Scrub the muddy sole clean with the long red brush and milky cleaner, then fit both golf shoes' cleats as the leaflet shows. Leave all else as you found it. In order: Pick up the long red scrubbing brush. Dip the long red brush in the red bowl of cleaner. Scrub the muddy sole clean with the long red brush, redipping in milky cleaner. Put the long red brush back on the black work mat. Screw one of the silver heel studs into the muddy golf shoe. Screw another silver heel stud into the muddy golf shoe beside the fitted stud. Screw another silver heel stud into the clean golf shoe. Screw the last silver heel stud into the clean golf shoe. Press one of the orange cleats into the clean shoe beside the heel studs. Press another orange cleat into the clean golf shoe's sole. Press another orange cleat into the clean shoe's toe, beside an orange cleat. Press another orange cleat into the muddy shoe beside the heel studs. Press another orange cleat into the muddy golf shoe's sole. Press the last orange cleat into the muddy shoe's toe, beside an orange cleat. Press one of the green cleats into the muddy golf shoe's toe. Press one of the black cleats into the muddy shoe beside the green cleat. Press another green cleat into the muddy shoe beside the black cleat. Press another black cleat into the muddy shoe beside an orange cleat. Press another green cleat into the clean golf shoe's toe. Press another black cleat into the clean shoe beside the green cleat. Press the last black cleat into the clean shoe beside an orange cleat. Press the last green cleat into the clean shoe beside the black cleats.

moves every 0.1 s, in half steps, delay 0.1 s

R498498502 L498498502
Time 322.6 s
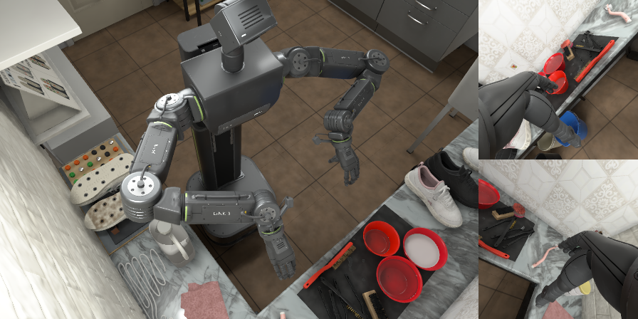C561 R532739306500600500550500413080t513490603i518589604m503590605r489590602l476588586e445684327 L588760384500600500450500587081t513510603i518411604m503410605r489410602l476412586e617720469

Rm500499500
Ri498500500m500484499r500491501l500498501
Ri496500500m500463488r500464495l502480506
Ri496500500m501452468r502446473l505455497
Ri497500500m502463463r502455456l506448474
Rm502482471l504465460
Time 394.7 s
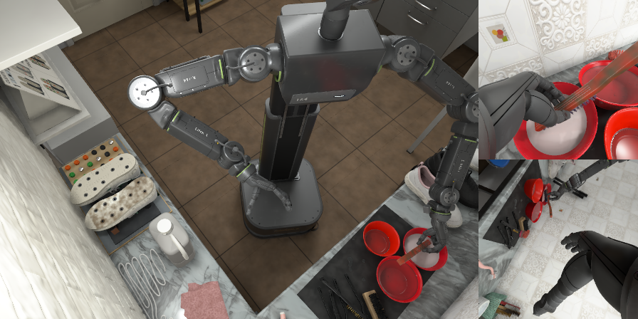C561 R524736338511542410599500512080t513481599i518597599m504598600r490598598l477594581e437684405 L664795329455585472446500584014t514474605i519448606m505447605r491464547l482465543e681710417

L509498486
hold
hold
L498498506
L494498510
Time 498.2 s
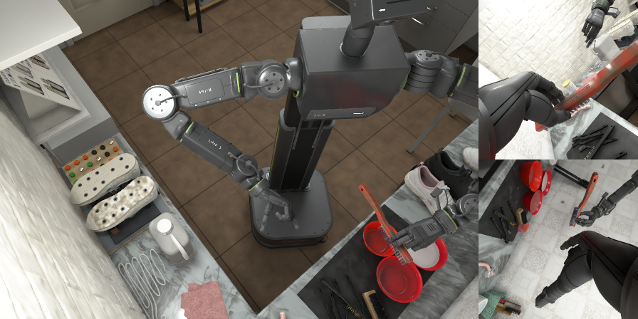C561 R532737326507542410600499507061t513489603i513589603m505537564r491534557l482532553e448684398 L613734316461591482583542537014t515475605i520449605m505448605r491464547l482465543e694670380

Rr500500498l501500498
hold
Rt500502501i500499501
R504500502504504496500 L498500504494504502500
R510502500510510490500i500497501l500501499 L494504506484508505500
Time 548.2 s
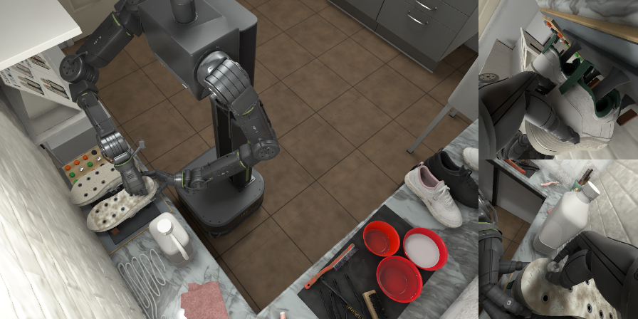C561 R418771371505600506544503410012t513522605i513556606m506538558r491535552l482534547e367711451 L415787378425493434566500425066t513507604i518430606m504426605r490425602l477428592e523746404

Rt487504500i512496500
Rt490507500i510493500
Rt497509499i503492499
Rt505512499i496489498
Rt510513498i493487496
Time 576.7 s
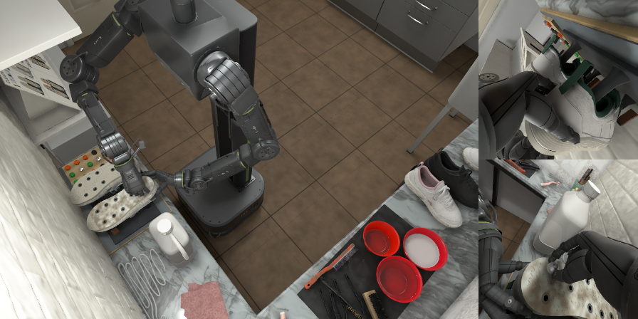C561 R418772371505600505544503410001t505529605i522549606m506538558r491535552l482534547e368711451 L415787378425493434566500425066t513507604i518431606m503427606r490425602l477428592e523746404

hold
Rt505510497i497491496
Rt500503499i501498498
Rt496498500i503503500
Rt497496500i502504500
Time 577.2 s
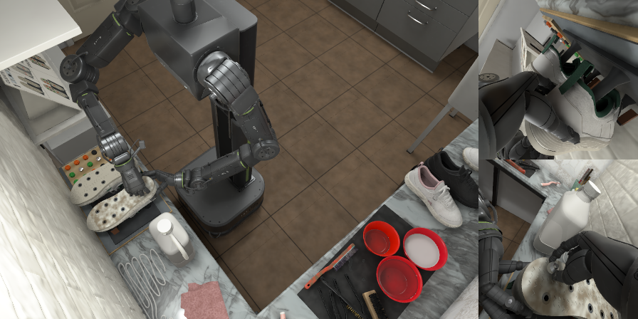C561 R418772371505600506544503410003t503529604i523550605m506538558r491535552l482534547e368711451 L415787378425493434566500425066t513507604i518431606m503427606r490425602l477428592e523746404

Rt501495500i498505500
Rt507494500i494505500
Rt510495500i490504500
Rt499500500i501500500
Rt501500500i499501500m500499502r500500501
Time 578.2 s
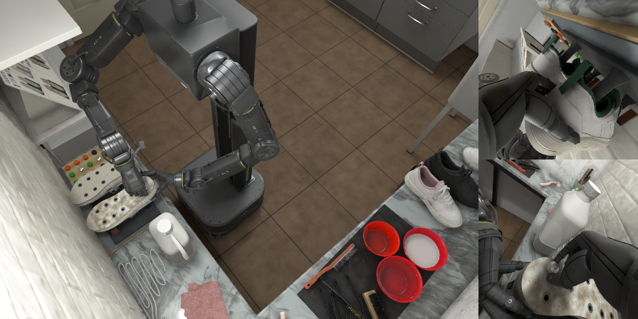C561 R418772371505600506544503410008t512525605i513555606m506536562r491534555l482533550e368711451 L415787378425493434566500425066t513507604i518431606m503427606r490425602l477428592e523746404

Rt501500500i501493500
Rt501505498i501495498
Rt501510497i501491497m500500498r500500498l501501498
Rt501515495i502487495m500500497l501500498
Rt501514496r500500497
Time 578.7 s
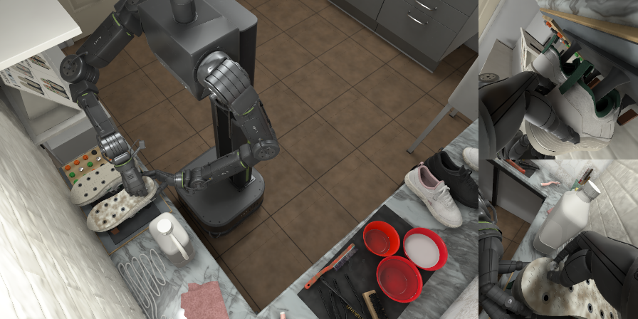C561 R418772371505600505544503410006t512526604i513553606m506536561r491534554l482533549e368711451 L415787378425493434566500425066t513507604i518431606m503427606r490425602l477428592e523746404

Rm500500497l501500498
Rm500500497r500500498
Rr500500498l500500498
hold
Rm500500497r500500498l500500498
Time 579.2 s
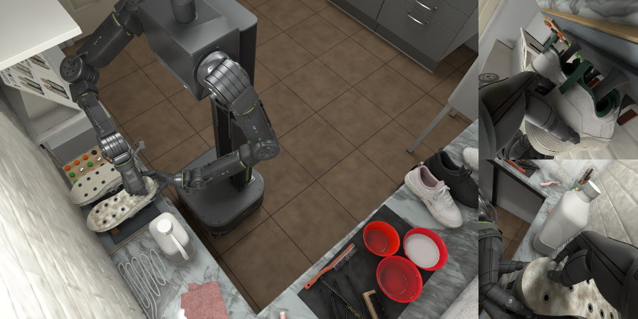C561 R418772371505600505544503410005t512527604i513553606m506536557r492534551l482533546e368711451 L415787378425493434566500425066t513507604i518431606m503427606r490425602l477428592e523746404

hold
Rr500500498l500501498
Rm500500498r500501498
hold
hold
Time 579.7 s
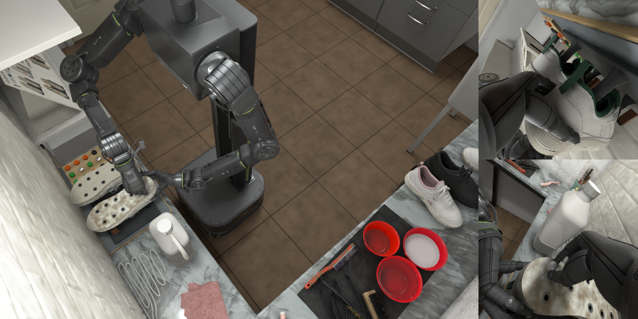C561 R418772371505600505544503410005t512527604i513553606m506537554r492534549l482534544e368711451 L415787378425493434566500425066t513507604i518431606m503427606r490425602l477428592e523746404

Rt501509498i501492498m500500501r500499501l500500501
Rt500497500i500503500m500500503r500499502
Rt499495500i501505500r500499503l500499502
Rt495496500i504503500m500500503
Rt491500500i509500500m500500502r500500502l500500502
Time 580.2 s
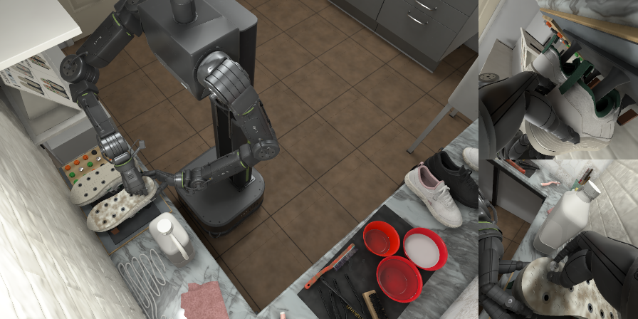C561 R418772371505600506544503410011t511523605i514557606m506537556r492533551l482533546e368711451 L415787378425493434566500425066t513507604i518431606m503427606r490425602l477428592e523746404

Rt488505500i511496500m500500502r500500502
Rt491507500i509494500l501500502
Rt498508499i503492499m500500501
Rt506511499i497489498m500500501r500500501
Rt510513498i493487496
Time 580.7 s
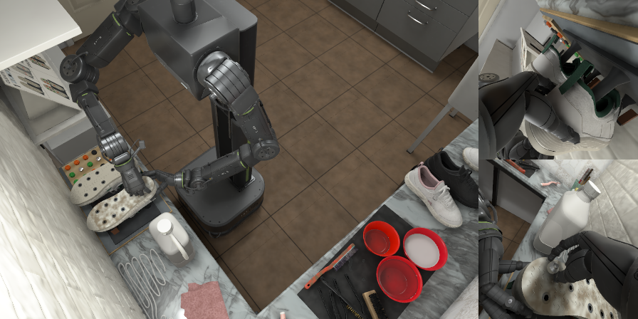C561 R418772371505600506544503410000t502531604i524549605m506536559r492533553l482533548e368711451 L415787378425493434566500425066t513507604i518431606m503427606r490425602l477428592e523746404

Rt511508499i494491497m500500501
Rr500500501
Rt511508498
Ri496491496m500500501
Rt511510497i496490496l500500501
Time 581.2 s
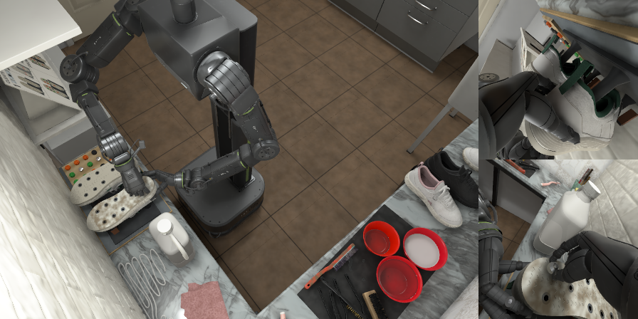C561 R418772371505600506544503410001t505529605i520550606m506536560r492533554l482533548e368711451 L415787378425493434566500425066t513507604i518431606m503427606r490425602l477428592e523746404

Rt511511496i496489495
Ri496488496
Rt510513495
hold
Rt503500500i498501500
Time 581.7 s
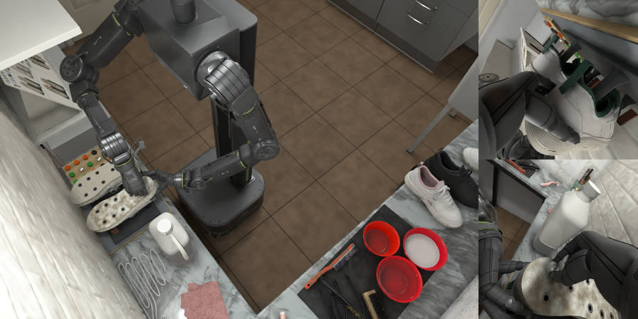C561 R418772371505600505544503410005t512526605i513553606m506536560r492533554l482533549e368711451 L415787378425493434566500425066t513507604i518431606m503427606r490425602l477428592e523746404

Rt502497500i499504500
Rt501496500i499505500
Rt498497499i502503499
Rt492499500i507501500
Rt487503500i511497500
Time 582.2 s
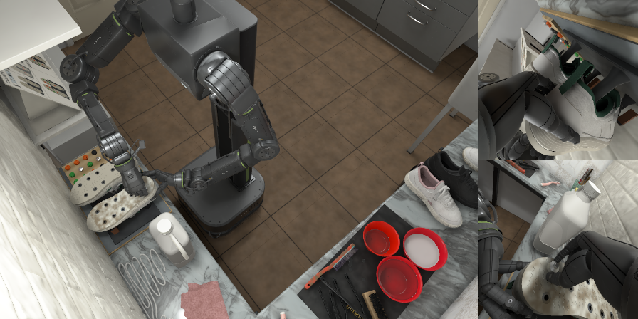C561 R418772371505600506544503410011t511523604i515557605m506536560r492533554l482533549e368711451 L415787378425493434566500425066t513507604i518431606m503427606r490425602l477428592e523746404

Rt488506500i512495500
Rt493508499i506493499
Rt502510499i499490498
Rt509513499i494487497
Rt511512498i494487496
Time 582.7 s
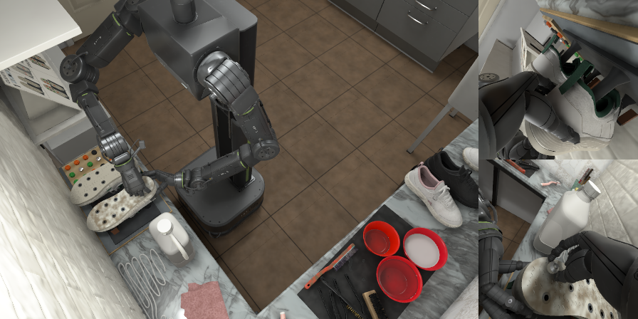C561 R418772371505600506544503410000t502532604i524548605m506536560r492533555l482533549e368711451 L415787378425493434566500425066t513507604i518431606m503427606r490425602l477428592e523746404

Rt511507499i495491497
hold
Rt512508498i495491496
Rt511509497i495491496
Rt512510496
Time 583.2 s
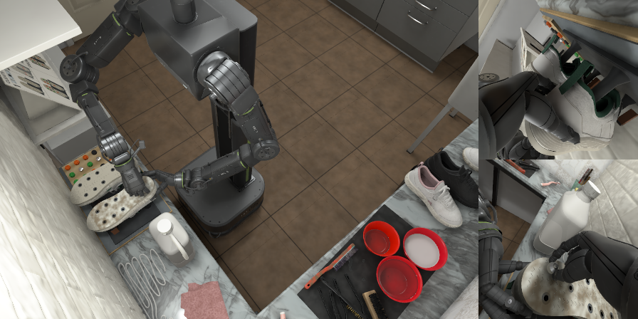C561 R418772371505600506544503410001t505529605i520550606m506536560r492533555l482533549e368711451 L415787378425493434566500425066t513507604i518431606m503427606r490425602l477428592e523746404

Rt511511496i495489496
Rt510513496
Rt509514496
hold
Rt503498500i498503500
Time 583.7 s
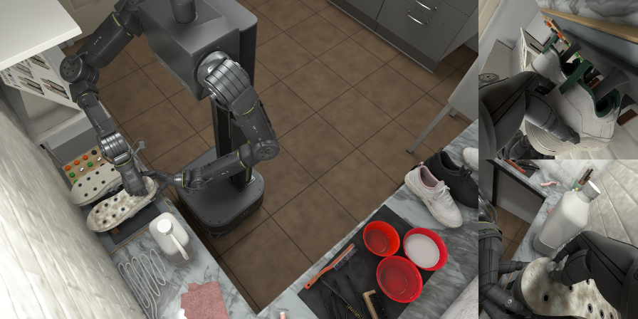C561 R418772371505600505544503410005t511527605i514552606m506536560r492533555l482533549e368711451 L415787378425493434566500425066t513507604i518431606m503427606r490425602l477428592e523746404

Rt503495500i498505500
Rt501495499i499505499
Rt496498499i505502499
Rt490502500i510499500
Rt487506500i512495500
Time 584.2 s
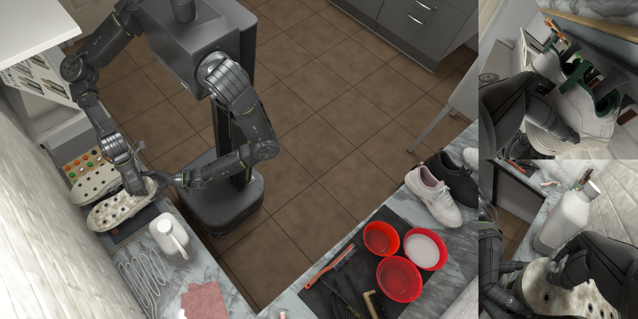C561 R418772371505600506544503410011t509523604i517557605m506536560r492533555l482533549e368711451 L415787378425493434566500425066t513507604i518431606m503427606r490425602l477428592e523746404

Rt491507500i509494500
Rt498509499i502492499
Rt507512499i496488498
Rt510513498i493486496
Rt511508499i494491497
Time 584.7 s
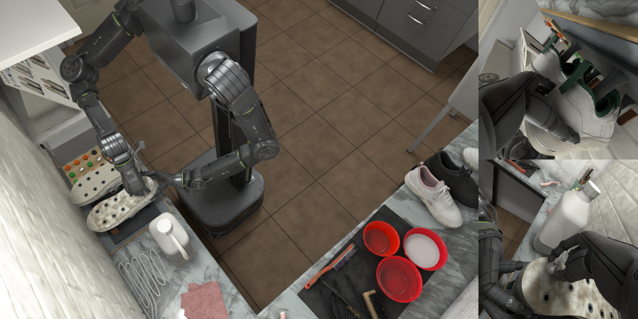C561 R418772371505600506544503410000t502532604i523548606m506536560r492533555l482533549e368711451 L415787378425493434566500425066t513507604i518431606m503427606r490425602l477428592e523746404

Rt511507499
Rt511508498 Lt498467502i499517498m501515497l501502500
Rt511509497i496491496
Rt511510496i496490495
Rt511511496i495489495
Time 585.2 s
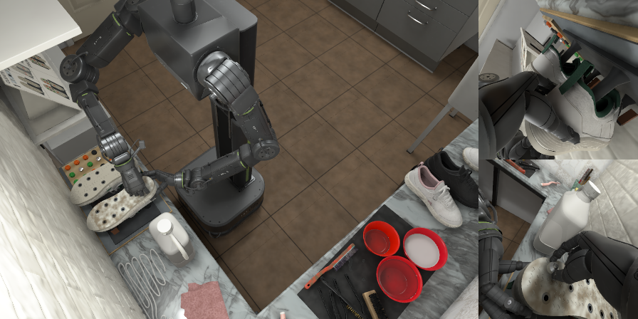C561 R418772371505600506544503410002t506528605i519551606m506536560r492533555l482533549e368711451 L415787378425493434566500425066t513507604i517431606m504427606r490425602l477428592e523746404

hold
Rt510513496i497488496
hold
Rt507499500i498502500
Rt507496500i498505500
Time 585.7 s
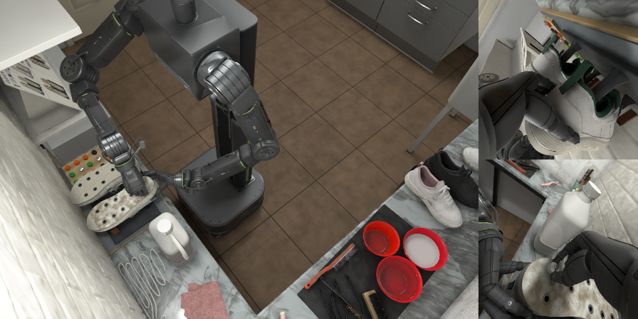C561 R419772371505600505544503410005t507526604i514552606m506536560r492533555l482533549e368711451 L415787378425493434566500425066t513507604i517431606m504427606r490425602l478428592e523746404

Rt506495500i498506500
Rt499497500i502504500 Ll500503501
Rt492500500i508500500
Rt488504500i512496500
Rt488507500i511494500
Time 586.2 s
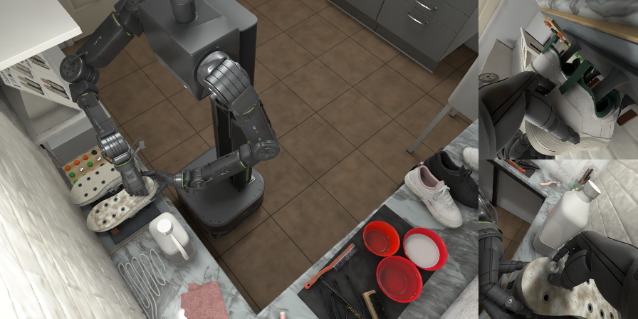C561 R418772371505600506544503410010t506523605i520556606m506536560r492533555l482533549e368711451 L415787378425493434566500425066t513507604i517431606m504427606r490425602l477428592e523746404

Rt495508500i505493500
Rt504511499i498490498
Rt511513498i494487496
Rt512509499i494490497
Rt511507499
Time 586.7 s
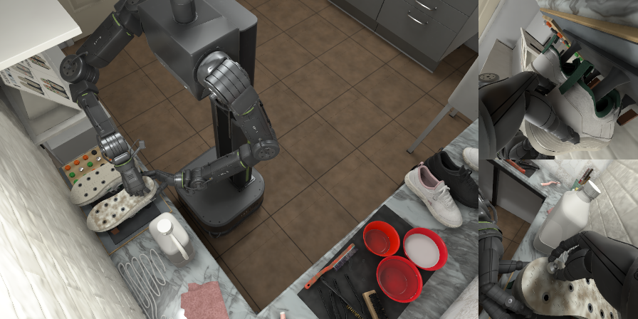C561 R418772371505600506544503410000t503532605i523548605m506536560r492533555l482533549e368711451 L415787378425493434566500425066t513507604i517431606m504427606r490425602l477428592e523746404

Ri495491497
Rt511508498
Rt512509497i495490496
Rt513510496
Ri495490495
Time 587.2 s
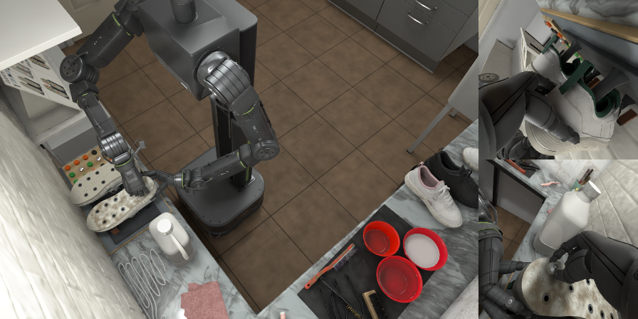C561 R419772371505600506544503410001t502530604i519550606m506536560r492533555l482533549e368711451 L415787378425493434566500425066t513507604i517431606m504427606r490425602l477428592e523746404

Rt514511496
Ri497489496
Rt511512497i499490497
Rt510506499i499495499
Rt509497500i499503500
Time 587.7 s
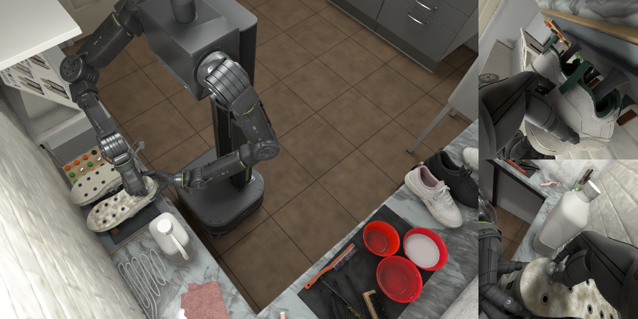C561 R418772371505600505544503410003t505528604i513551605m506536560r492533555l482533549e368711451 L415787378425493434566500425066t512507604i517431606m504427606r490425602l477428592e523746404

Rt509494501i499507500
hold
Rt503497500
hold
Rt499499500i501500500
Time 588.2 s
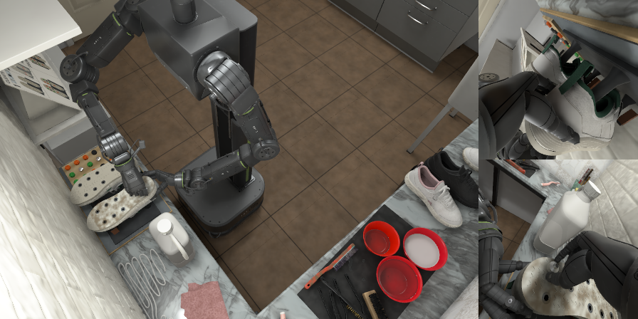C561 R418772371505600506544503410012t513522604i512558605m506536560r492533555l482533549e368711451 L415787378425493434566500425066t512507604i517431606m504427606r490425602l477428592e523746404

Rt500501500i500499500
Rt499500500m499500502
Rt500499500r500500501l500500501
Rt499500500
hold
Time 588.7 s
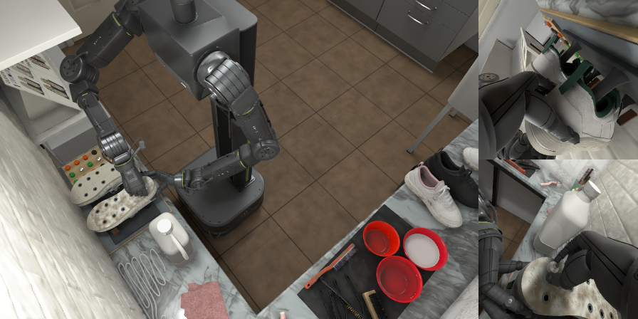C561 R418772371505600506544503410012t513522604i512557605m505536562r492533555l482533550e368711451 L415787378425493434566500425066t512507604i517431606m504427606r490425602l477428592e523746404

R502500502500500498500t500501500i500498500
Rt500505500i500494500
hold
Ri501494500
Rt500501499i501495499
